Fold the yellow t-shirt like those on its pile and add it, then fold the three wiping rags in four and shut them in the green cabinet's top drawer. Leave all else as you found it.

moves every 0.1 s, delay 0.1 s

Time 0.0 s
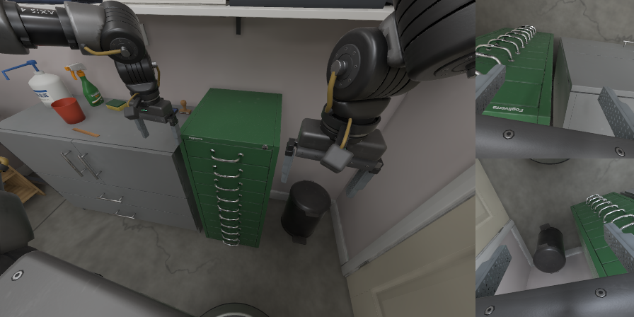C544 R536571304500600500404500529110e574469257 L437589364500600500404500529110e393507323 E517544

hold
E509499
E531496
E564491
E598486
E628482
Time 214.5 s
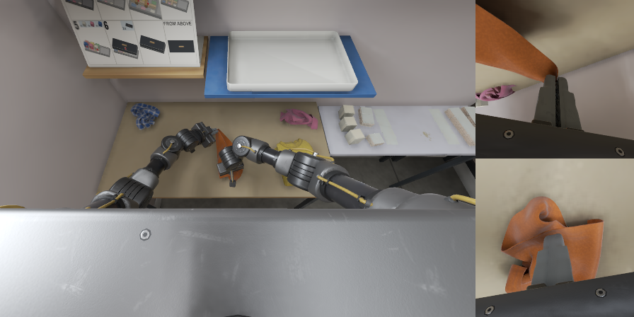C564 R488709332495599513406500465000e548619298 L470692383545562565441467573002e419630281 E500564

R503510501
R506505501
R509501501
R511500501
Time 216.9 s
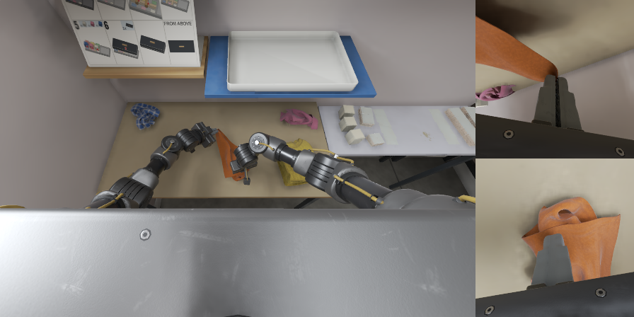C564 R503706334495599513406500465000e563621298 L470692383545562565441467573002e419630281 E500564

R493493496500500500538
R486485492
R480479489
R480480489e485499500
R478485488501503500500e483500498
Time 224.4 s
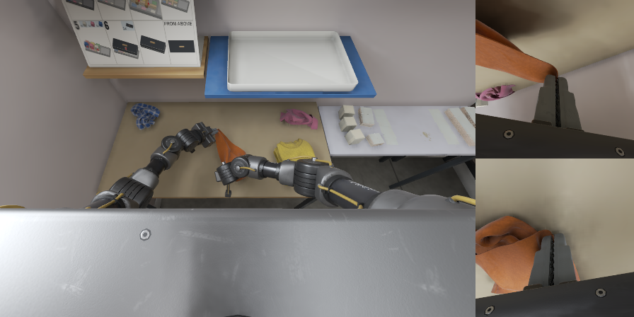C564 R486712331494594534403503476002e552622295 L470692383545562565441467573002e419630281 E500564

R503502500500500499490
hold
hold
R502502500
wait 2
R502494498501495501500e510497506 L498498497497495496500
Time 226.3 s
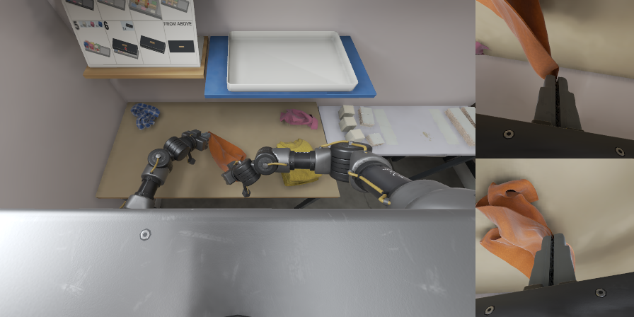C564 R489689325467588535420494440001e576614304 L462683371541559569411510544002e420638261 E500564

R512476493504493502500 L487483477497493491500
R512476493503493502500 L487483477497492491500
R512476492503493502500 L487483477498492491500
R512476492503493502500 L487483476498492491500
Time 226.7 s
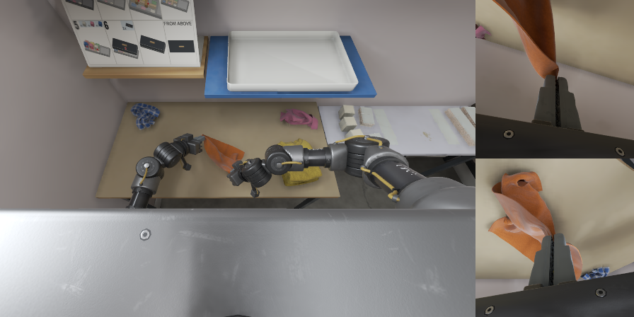C564 R493680322462585535426495432001e585610306 L457676362541557571409522535002e418639251 E500564

R512477491503492502500 L488483475497493490500
R510477493504491501500e519486504 L490482475497492489500
R509479494506490500500e517486505 L494482475497491487500
R508479495507490500500 L498481474498489486500
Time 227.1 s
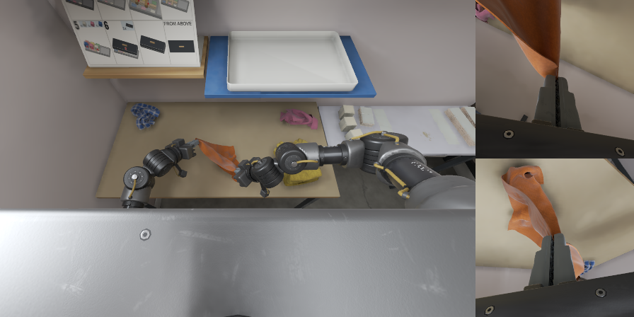C564 R498671319456582535436498424001e594605307 L452669351541554573410537523002e417640237 E500564

R508479496507489500500 L498481474498489486500
R508479495506489500500 L498481473498489486500
R508478495506489500500 L498481474498489486500
R507479494506489500500 L497482474498489486500
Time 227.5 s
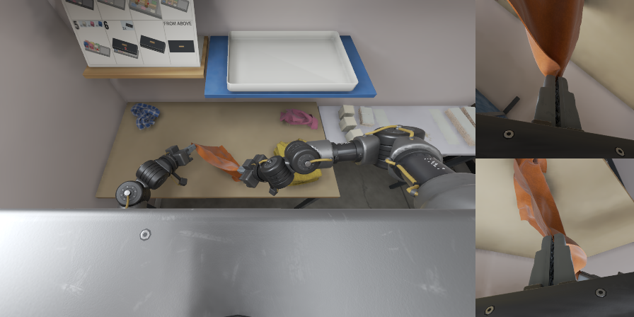C564 R500663318451580536445504416001e599601308 L451662343540549577415552510002e419640228 E500564

R508479495507489500500 L497482474498489486500
R508479495507489500500 L497482474497489486500
R508479495507489500500 L498482474497490486500
R506482495505490500500 L499484475497493488500
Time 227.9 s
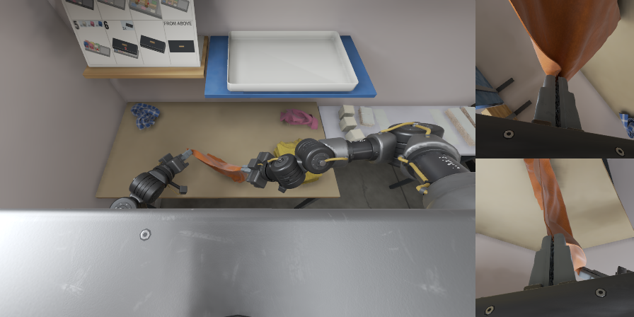C564 R503655316446577535458512410001e606597307 L451655333537545581425566497002e423638215 E500564

R504486496504491499500 L500486476498497489500
R503488497504492499500 L500488477498500490500
R502489497504492499500 L499489477498500490500e488490481
R503489497504491499500e507488503 L499489477498500490500e489490481
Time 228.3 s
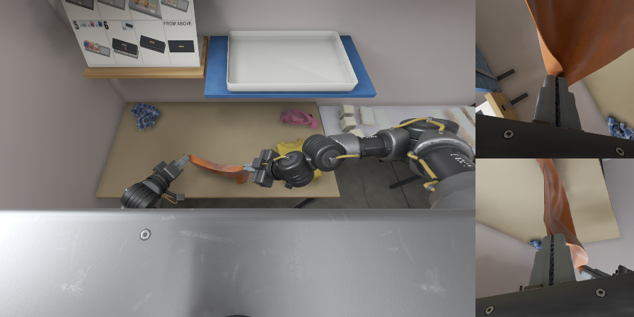C564 R505650314443575533468518407001e609593308 L450650323540542581436576492002e422635205 E500564

R504488497504491499500 L500488476498500489500
R504488496504491499500 L501488476498500490500
R503489496504492499500 L501489479497500491500
R501493498 L500493486498500494500
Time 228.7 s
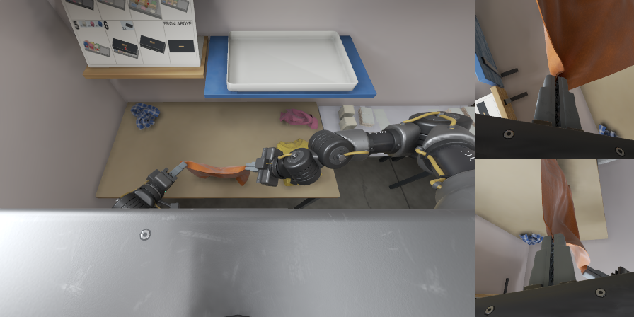C564 R506645313440574530481524405001e612588309 L450645314545539580447584489002e416629196 E500564

hold
hold
hold
hold
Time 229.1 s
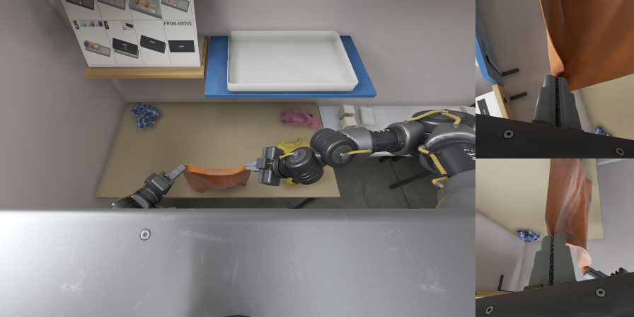C564 R507644312440574530482524405001e613588309 L450644312546538580450586488002e415628195 E500564

hold
hold
hold
hold
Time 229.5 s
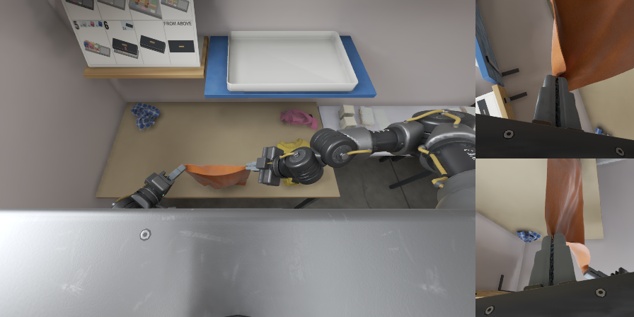C564 R507644313440574530482524405001e613588309 L450644312546539580449585488002e415628195 E500564

hold
hold
hold
hold
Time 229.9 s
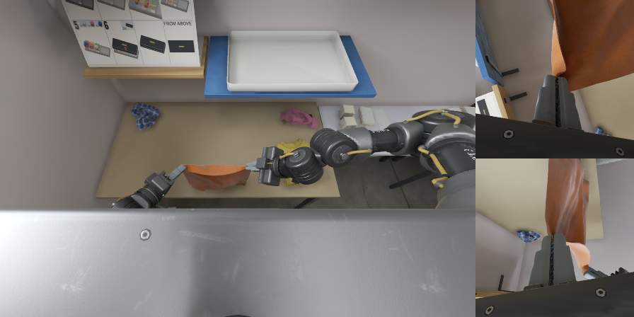C564 R507645313440574530482524405001e613588309 L450644312546539580449585488002e415629195 E500564

hold
hold
hold
hold
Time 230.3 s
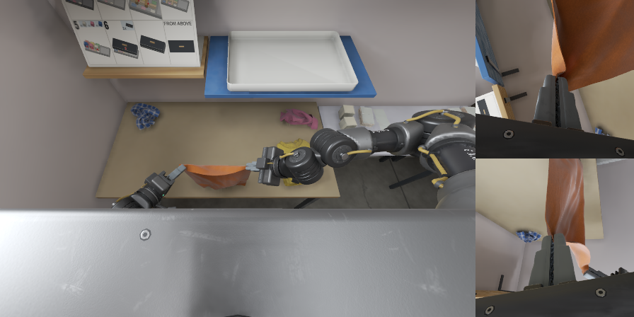C564 R507645313440574530482524405001e613588309 L450644312546539580449585488002e415629195 E500564

hold
hold
hold
hold
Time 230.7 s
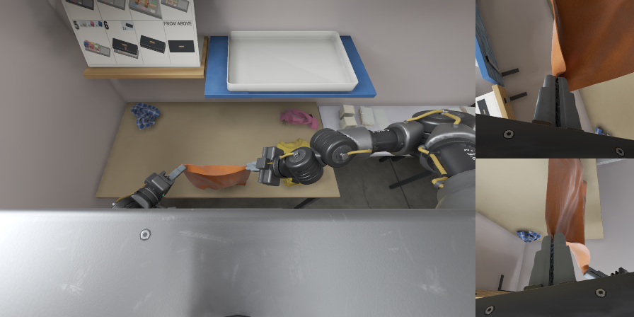C564 R507645313440574530482524405001e613588309 L450644312546539580449585488002e415629195 E500564

hold
hold
hold
hold
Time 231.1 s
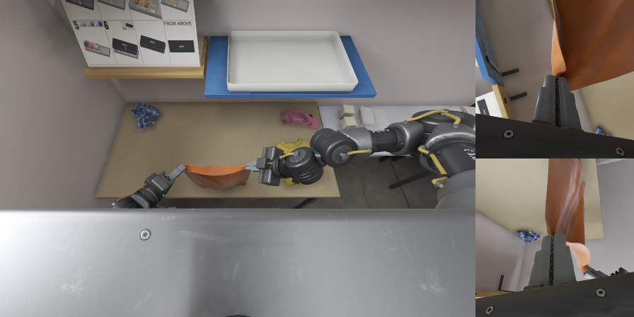C564 R507645313440574530482524405001e613588309 L450644312546539580449585488002e415629195 E500564

hold
L498500500
L496500500
L494500500
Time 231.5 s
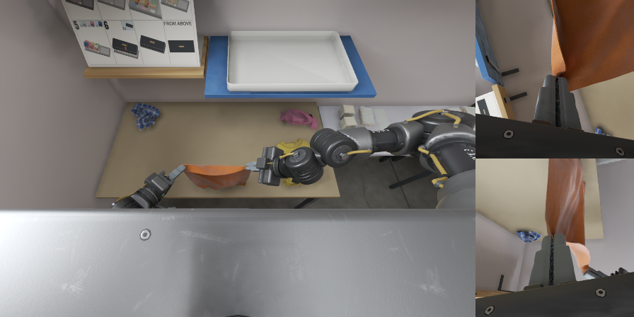C564 R507645313440574530482524405001e613588309 L450644312546539580449585488002e415628195 E500564

L494500500
L494500500
L495499500
L496499500
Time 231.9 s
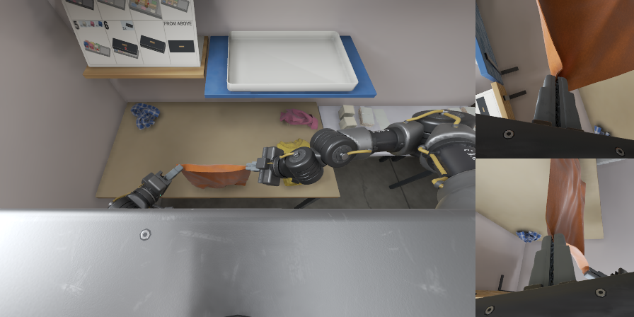C564 R507645313440574530482524405001e613588309 L448645312546539580449585488002e413628195 E500564

hold
hold
hold
hold
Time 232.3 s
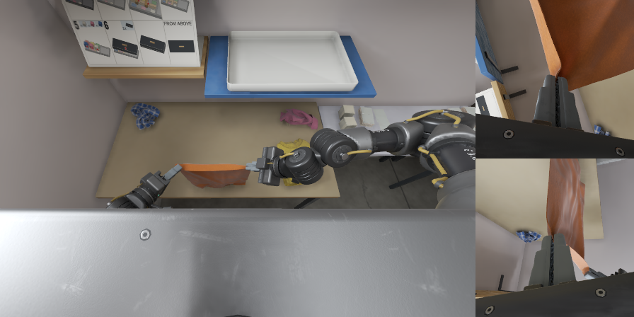C564 R507645313440574530482524405001e613588309 L447644312546539580449585488002e411628195 E500564

hold
hold
hold
hold
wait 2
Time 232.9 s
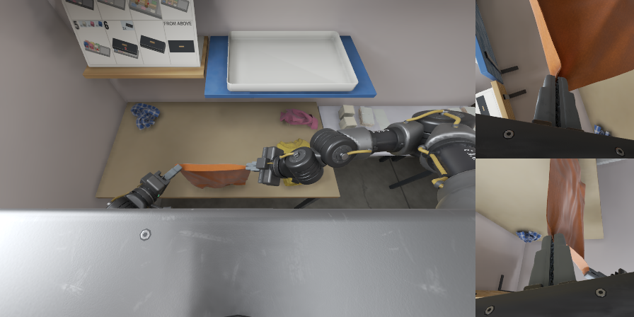C564 R507645313440574530482524405001e613588309 L447644312546539580449585488002e411628195 E500564

hold
R500504508501499499500 L500504508497498498500
R500508517502499497500 L501509516495496497500
R500511524503499496500 L501512523493495497500
R500511525503500496500 L501512524492495497500
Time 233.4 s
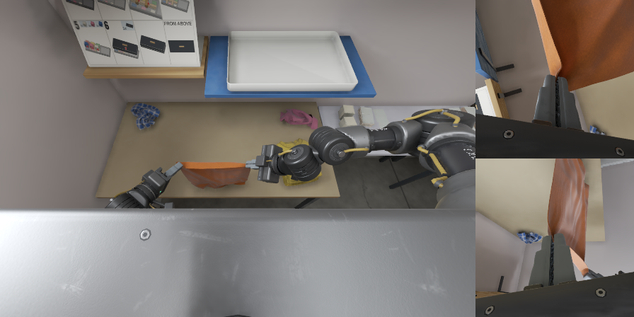C564 R507646316441575531484526405001e612588310 L447646316545540580452586483002e412629198 E500564

R500512524503500496500 L500512524492495497500
R500511523503500496500 L500512523492495497500
R500511522504500496500 L501511522492495497500
R500511523504500496500e492499505 L501511523492495497500
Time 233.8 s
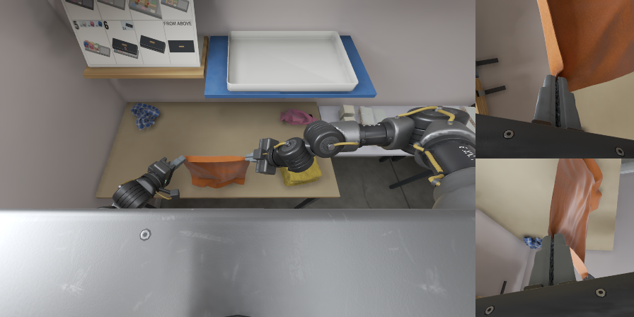C564 R507651326445576534486531406001e609588311 L448651326541548578457585470002e413635211 E500564

R500513523502500497500e493499505 L500512523493496498500
R500513523501500498500e493498505 L500513522494498499500
R500513521500500498500e493501504 L500513521495499500500
R500512521500500498500e493501504 L500513521495499500500
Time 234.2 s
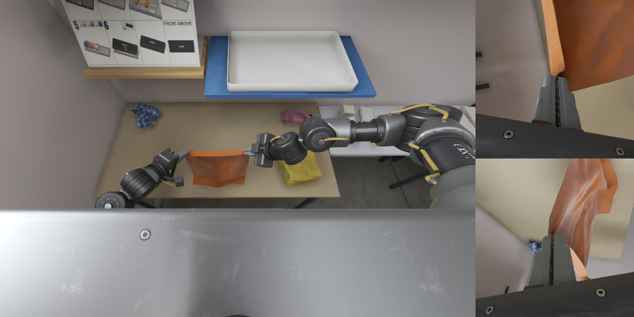C564 R506656334448577536486534407001e607587313 L448656333540552575460584463002e413637218 E500564

R500513521500500498500e492501504 L500513521495499500500
R500513521500500498500 L499513521495499500500
R500513521500500498500 L499513521495500500500
R500513521500500498500 L500513521495500500500
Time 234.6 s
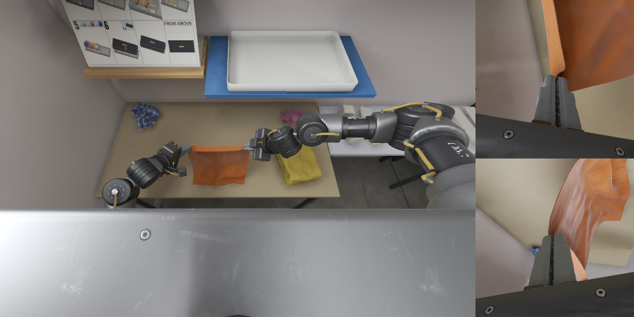C564 R506661342450579535487534407001e604588314 L447660341539557572461581457002e413639228 E500564

R500513521500500498500 L500513521495499500500
R500513521500500498500 L500513520495499500500
R500514519 L500514519495499501500
R501516518501500498500 L500516518494498501500
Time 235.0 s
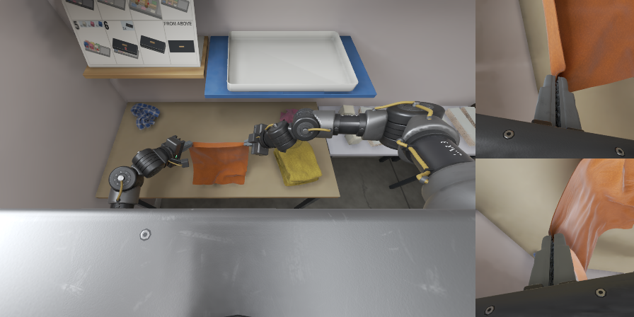C564 R506666350452580535488534407001e599589316 L447666350538562568461578451002e413639240 E500564

R501517517502500498500 L500517518494498501500
R500517517503500498500 L500517517493498501500
R500517517 L500517517494498502500
R500517517502500499500 L500517517494498502500
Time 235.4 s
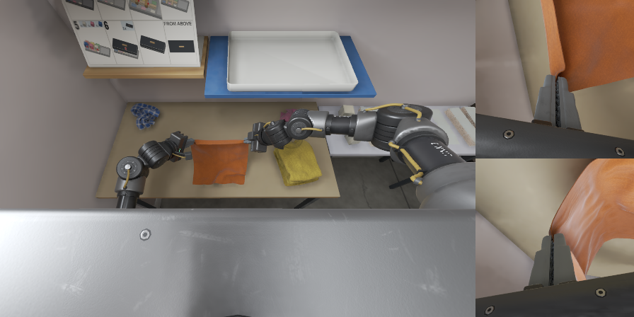C564 R506673357453580537489536408001e596592316 L447673357536568564461573444002e415639249 E500564

R500517517502500499500 L500517517494498502500
R501517517502500498500 L500517517494498501500
R500517517503500498500e486504502 L500517516494498501500
R500517517 L500517517494498501500
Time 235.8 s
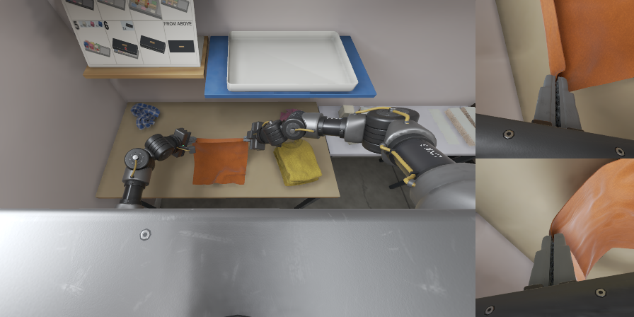C564 R506678363454580539490538408001e592594316 L447679362533573560461569439002e416638255 E500564

R500516515503500498500 L499516515494498502500
R500515514503501498500 L500515514494499502500
R500515513504501497500 L500515513494499502500
R500515513504501497500 L500515513495499502500
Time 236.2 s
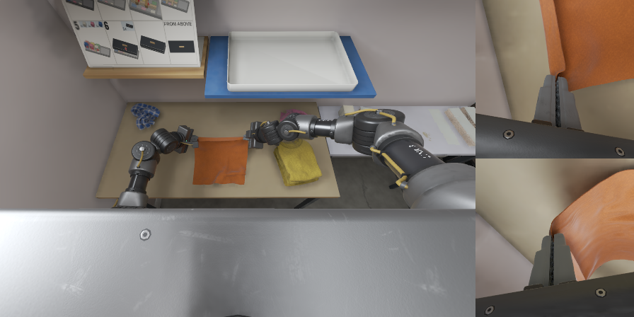C564 R506685369456580542490542410001e587596316 L447685368531578555461563433002e418637264 E500564

R500516513504501497500 L500515513495498501500
R500514512504501497500 L500514512495498501500
R501509508 L500509508
L500504503498500501500
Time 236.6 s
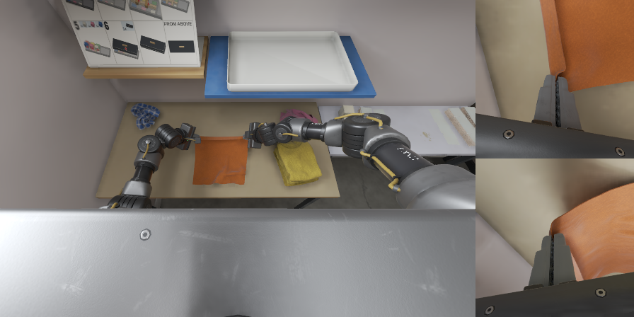C564 R506691373460579546491547412001e580600316 L447691373528582550462558428002e420634272 E500564

L500500500
R500500499
hold
hold
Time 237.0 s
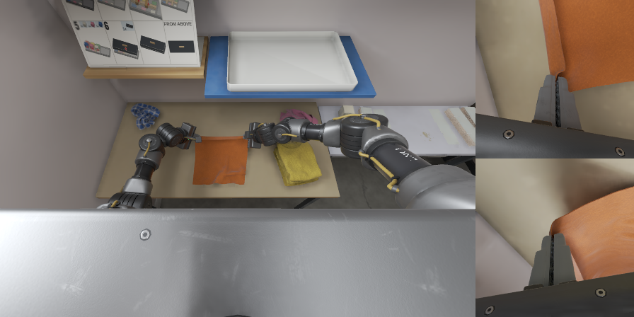C564 R506691374460579547491547412001e580600316 L447691373528582550461557428002e420634273 E500564

hold
R500498492498500499500 L499499492499501501500
R500497483495499498500 L499497484498502502500
R499496477493499497500 L499496478498503503500
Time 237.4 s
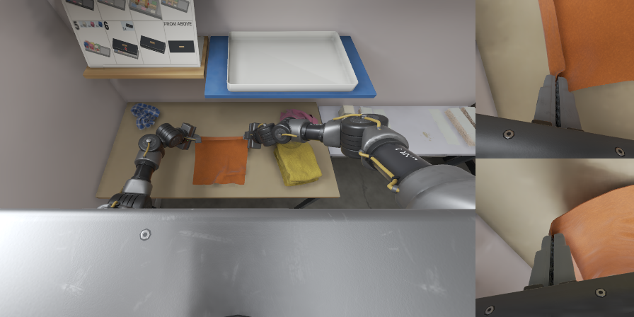C564 R506691371461581544492545411001e581600315 L447691371528583548460556428002e419635271 E500564

R499496476492499496500 L499496477498503504500
R499496477492499496500e501492506 L499497477497503504500
R499496478493498497500e501492506 L499497478497503503500
R499500477493498498500 L500500477497503502500
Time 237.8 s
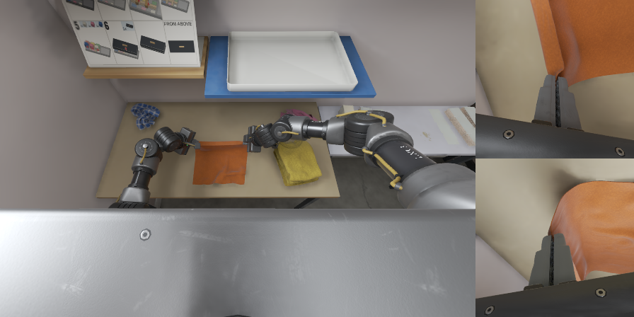C564 R506689364464586537494537407001e582598317 L447689364526585545455552428002e419636267 E500564

R499504475493499499500 L500503477497503502500
R499505474493500499500 L500506475496503502500
R499505474493500499500 L499505476497503502500
R499506475493500499500 L499506475497503502500
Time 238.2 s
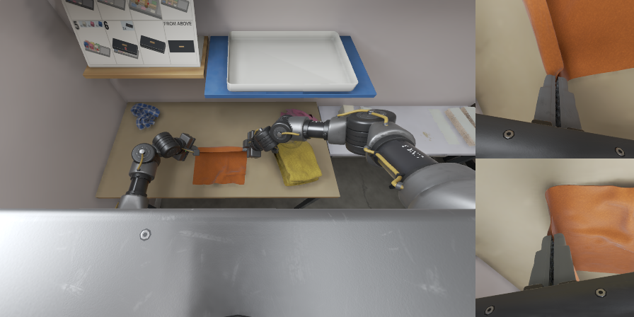C564 R505690353465589528496528404001e583598317 L447690353525588540450548428002e419638260 E500564

R499507476493500500500 L499506476497502503500
R499508477494500499500 L499509477496503503500
R500510479496499499500 L500511480495503503500
R500512481496499498500 L500512482495504503500
